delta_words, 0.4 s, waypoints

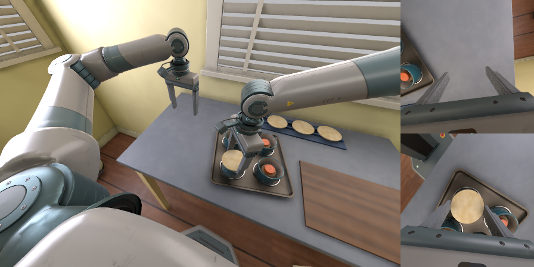R 130 432 268, 0 100 0, -19 0 98, 89. L -72 376 504, 1 100 0, -89 0 45, 103. Base. Camera 502, 0 73 68, 100 0 0

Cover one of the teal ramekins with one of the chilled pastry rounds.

R right 1 down 1 near 1 tipaway 0 open 22 L right 0 B500500500
